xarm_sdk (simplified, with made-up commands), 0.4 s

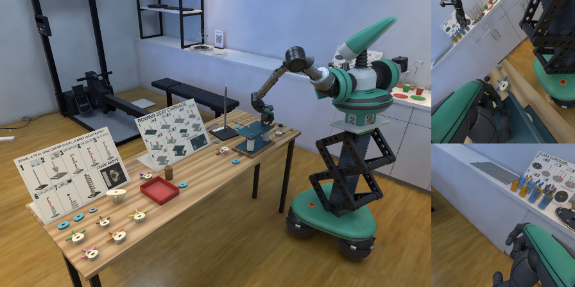R 547 -362 169, 27 22 -94, 64 -77 1, 34, tips 16 13 110, 15 80 110, 6 44 74, -10 40 66, -21 39 60. L 288 431 124, 0 0 -100, -21 98 0, 6, tips 18 -32 107, 18 -62 107, 6 -43 72, -10 -41 64, -21 -39 57. Base. Camera -1009 1512 940, 76 -43 -49, -49 -87 1
right.set_servo_cartesian([546.9, -362.2, 169.2, 179.7, -20.2, 39.8])
right.set_gripper_position(301)
right.move_thumb(15.5, 12.9, 109.7)
right.move_index(15.2, 80.0, 110.3)
right.move_middle(6.1, 43.8, 74.4)
right.move_ring(-10.0, 40.0, 65.9)
right.move_little(-21.0, 39.3, 59.6)
left.set_servo_cartesian([287.9, 431.0, 123.9, -180.0, -0.1, -168.0])
left.set_gripper_position(51)
left.move_thumb(18.1, -32.0, 107.1)
left.move_index(18.2, -62.3, 107.3)
left.move_middle(6.4, -43.3, 71.7)
left.move_ring(-9.7, -40.5, 63.8)
left.move_little(-21.2, -39.1, 57.5)
base.move(0.0, 0.0, 0.0)

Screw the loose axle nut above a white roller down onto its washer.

right.set_servo_cartesian([546.5, -362.7, 169.2, 179.7, -20.2, 39.8])
right.move_thumb(15.6, 13.0, 109.7)
right.move_index(15.2, 79.9, 110.2)
right.move_middle(6.3, 43.7, 74.8)
right.move_ring(-10.0, 40.1, 65.2)
right.move_little(-21.5, 39.3, 58.9)
left.set_servo_cartesian([285.7, 433.6, 124.1, -180.1, -0.2, -128.3])
left.set_gripper_position(0)
left.move_thumb(18.0, -40.2, 103.2)
left.move_index(19.2, -55.4, 104.3)
left.move_middle(6.4, -43.2, 71.7)
left.move_ring(-9.7, -40.4, 63.7)
left.move_little(-21.4, -39.1, 57.4)
